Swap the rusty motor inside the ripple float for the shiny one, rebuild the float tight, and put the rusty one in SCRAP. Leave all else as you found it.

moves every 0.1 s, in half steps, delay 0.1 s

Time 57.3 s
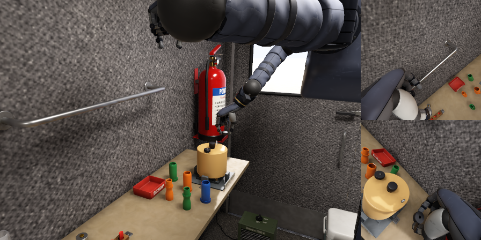C516 R550592521500600500405500530012t515528625i515565625m507545564r490543557l478542552e624500561 L495497429500600500581500442029t515483625i515423626m506456574r490460566l479461560e507486344

R522560520500528500500
R514580514500520500500e493554486
R507594506500510500500e484558480
R503598501500504500500e483560476
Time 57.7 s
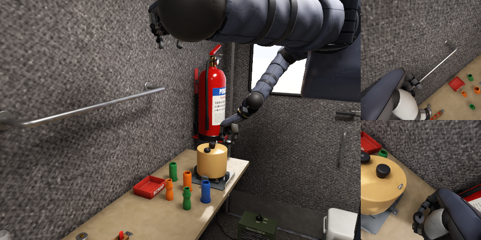C516 R555607525500600499412500547012t515528625i515565625m507545564r490543557l478542552e626511559 L495497429500600500581500442029t515483625i515423626m506456574r490460566l479461560e507486344

R503590501t500509497i501493498e485556476
R502572499t501511497i502491498r500500499l501500499e488546479
R502550499t501512496i502489497e492532484
R500526500t501513497i502487497m500500499
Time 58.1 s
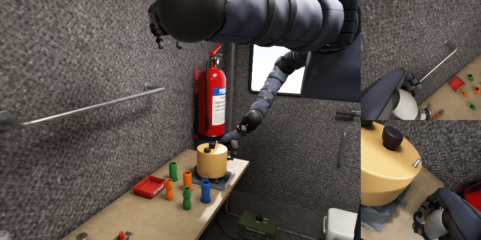C516 R555624525500600499412501548011t515529624i515566625m507545564r490543557l478542552e623522554 L495497429500600500581500442029t515483625i515423626m506456574r490460566l479461560e507486344

R500508500t501507498i501492498
Rt500505499i500493499
Rm500500501
Rt500506498l500500501
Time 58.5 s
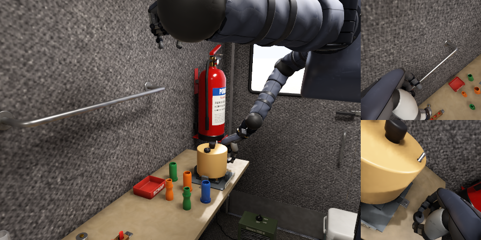C516 R555626525500600499412500548012t515529624i515566625m507545563r490543556l478542551e622524553 L495497429500600500581500442029t515483625i515423626m506456574r490460566l479461560e507486344

Ri501493498r500500501
R500508500
R502522499
R502528499
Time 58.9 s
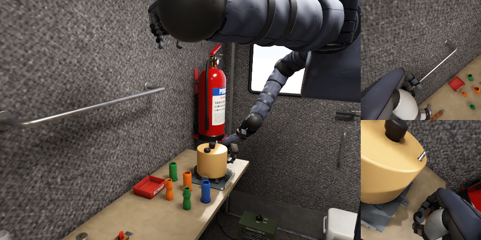C516 R555628525500600499412500548012t515528624i515565625m507545564r490543557l478542552e622525553 L495497429500600500581500442029t515483625i515423626m506456574r490460566l479461560e507486344

R502522499
R500512500t500504499i500497499
Rt500501500i500500501
Rt500498500i500501500
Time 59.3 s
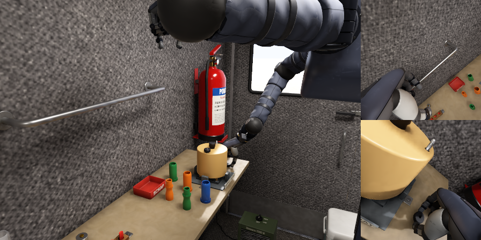C516 R555632524500600499412500548012t515528624i515566625m507545564r490543557l478542552e622528551 L495497429500600500581500442029t515483625i515423626m506456574r490460566l479461560e507486344

Rt500497500i500502500
Rt500496500i500503499
Rt500494500i500506500m500500502r500500502l500500501
Rm500499506r500498503l500498504
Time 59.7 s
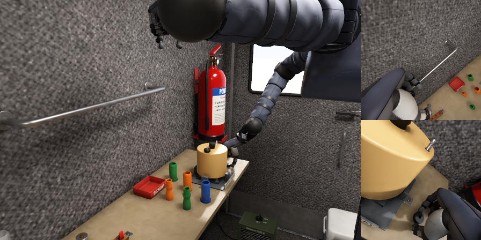C516 R555632525500600499412500548017t515525624i515569625m507545564r490543557l478542552e622528551 L495497429500600500581500442029t515483625i515423626m506456574r490460566l479461560e507486344

Rm500500506r500499503l500499503
Rm499500506r500497504l501498505
Ri500501500m499500505r500498504
hold
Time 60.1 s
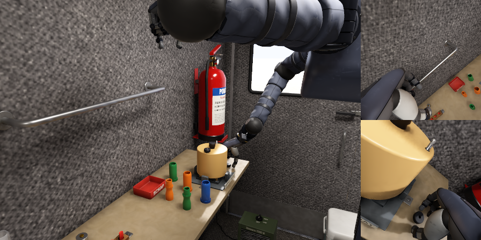C516 R555632525500600499412500548023t514521624i515573626m506544571r490540562l478540557e622528551 L495497429500600500581500442029t515483625i515423626m506456574r490460566l479461560e507486344

Rm500500502r500500502l500500502
R500498500
Rm500500501r500501501
Rr500501501
hold
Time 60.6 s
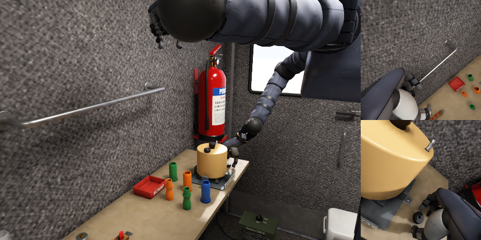C516 R555631525500600499412500548023t514520624i515574626m506544574r490540565l478539560e622528551 L495497429500600500581500442029t515483625i515423626m506456574r490460566l479461560e507486344

Rr500500501
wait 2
R500488500
R500476500
R500466500e500476513
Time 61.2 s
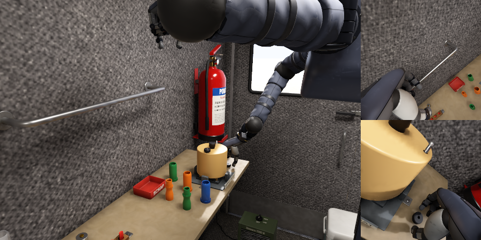C516 R555630525500600499412500548023t514520624i515574626m506544574r490540566l478539560e622527551 L495497429500600500581500442029t515483625i515423626m506456574r490460566l479461560e507486344

R500458500e501472515
R500438500e509462520
R500420500e513450523
R497404497500502500500e510446522
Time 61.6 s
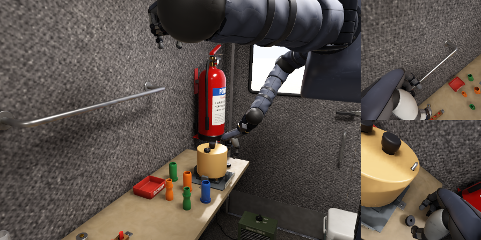C516 R555618525500600499412500548023t514520624i515574626m506544574r490540566l478539560e624521555 L495497429500600500581500442029t515483625i515423626m506456574r490460566l479461560e506486344

R495396493500508500500e509446520
R487400483500516500500e493458511
R480412473500524500500e471470502
R472436463499532498500
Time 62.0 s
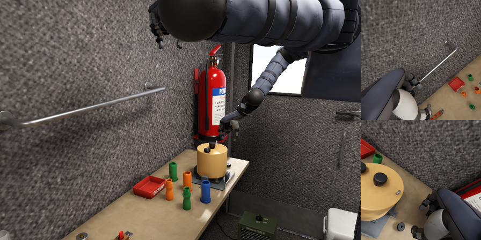C516 R553597522499600500417499556023t514520624i515574626m506544574r490540566l478539560e625510559 L495497429500600500581500442029t515483625i515423626m506456574r490460566l479461560e507486344

R465458457499536498500
R468478459502536499500
R472488465502538499500
R475494467500538500500
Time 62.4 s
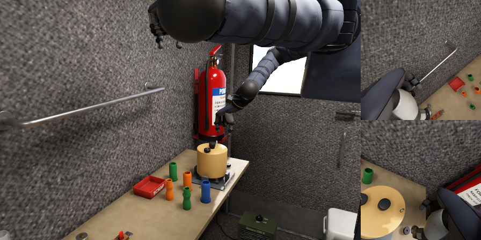C516 R547589514500600500434500575023t514520624i515574626m506544574r490540566l478539560e613511555 L495497429500600500581500442029t515483625i515423626m506456574r490460566l479461560e506486344

R474496465500538500500e438524459
R472496463500538500500
R469496462500538500500
R470498460500536500500
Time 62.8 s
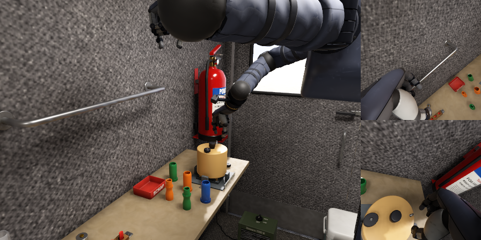C516 R541588506500600500459500591023t514520624i515574626m506544574r490540566l478539560e600517546 L495497429500600500581500442029t515483625i515423626m506456574r490460566l479461560e507486344

R471496462500536500500
R471496462500538500500
R471498462500538500500e453520443
R469496462500538500500e455514442
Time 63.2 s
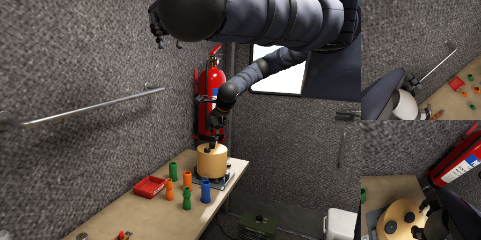C516 R534587498500600500486500599023t514520624i515574626m506544574r490540566l478539560e589524535 L495497429500600500581500442029t515483625i515423626m506456574r490460566l479461560e507486344

R470496464500536500500
R472496465500534500500
R478496470502530499500e463496452
R487498481500518500500e473488472
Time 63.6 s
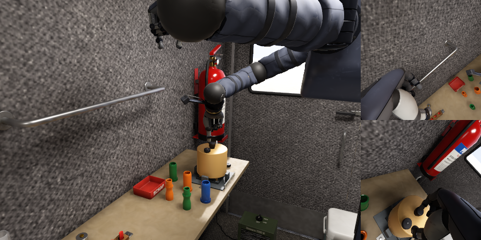C516 R528586490500600500513500599023t514520624i515574626m506544574r490540566l478539560e581527522 L495497429500600500581500442029t515483625i515423626m506456574r490460566l479461560e507486344

R495498493500506500500
hold
hold
R501500502
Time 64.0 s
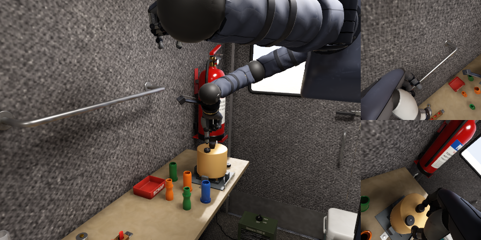C516 R527586488500600500518500598023t514520624i515574626m506544574r490540566l478539560e577525518 L495497429500600500581500442029t515483625i515423626m506456574r490460566l479461560e506486344

hold
R500510500t500501500i500497499
R501528502t501507499i501491498m500500499r500500499l501500499
R501540502t500502500i500497500m501500500r499500500l501500500
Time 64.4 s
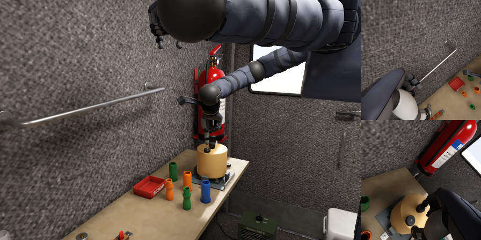C516 R527588488500600500518500598022t515521624i515573625m506544574r490540566l478539560e578526519 L495497429500600500581500442029t515483625i515423626m506456574r490460566l479461560e506486344

R503542501t501508499i501493499m500500498r500500498l500500499
R502536499t500500501i500500501m500500501r500500501l500500501
R500528500t500498501i500503501
R500518500t500501501i499499501r500500501
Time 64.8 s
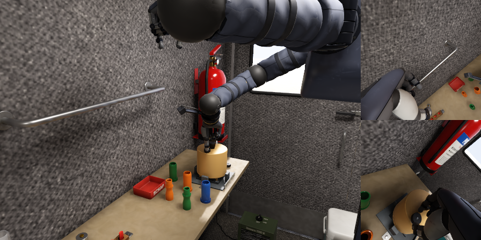C516 R527596488500600500518500598015t515526624i516568625m506543573r490540566l479539559e579530517 L495497429500600500581500442029t515483625i515423626m506456574r490460566l479461560e506486344

Rt500504500i499496500
Rt500505500i500494500
Rt500502499i500498499l500500499
Rt500508498i501493498m500500498r500500498l500500498
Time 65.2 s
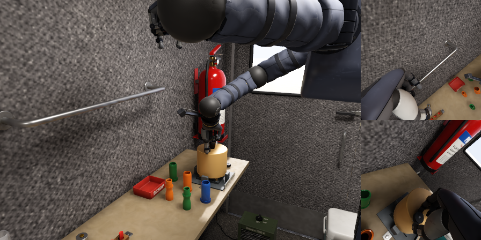C516 R527597488500600500518500598013t515527624i515566625m506543574r490540566l479539560e579531516 L495497429500600500581500442029t515483625i515423626m506456574r490460566l479461560e506486344

Rt501515496i502487496m500500497r500500497l501500497
R500500500500474500500t501518495i502484495m500500497r500500497
R500498500500430500500m500500497r500500497l501501497e508468546
R501498502498400501500t502518495i503483495m500500497r500500497
R501498502498390501500t501518495m500500497r500500497l500500498e522448573
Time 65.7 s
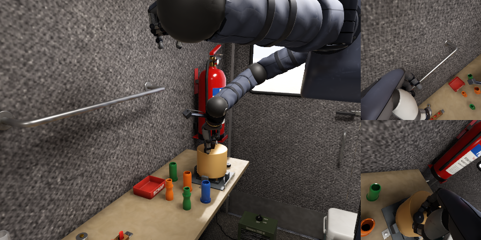C516 R527598488500600500484500599010t515529624i515564625m506544571r490540562l479540556e580528520 L495497429500600500581500442029t515483625i515423626m506456574r490460566l479461560e506486344

R501498502500390500500m500500497r500500497l500500498
R500500500500390500500m500500497l500500498e531440567
R500500500500390500500m500500497r500501497l500501498
R502500499498388501500e534434558
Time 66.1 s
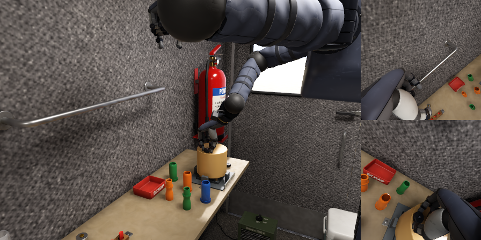C516 R527597488500600501417500555010t516529624i516564625m507544567r490540559l479540554e585516535 L495497429500600500581500442029t515483625i515423626m506456574r490460566l479461560e507486344

R503500501498388501500m500500497l500501498
R501500502498390501500e507424525
R500500500498390501500m500501498r500501499
R500500500498388501500
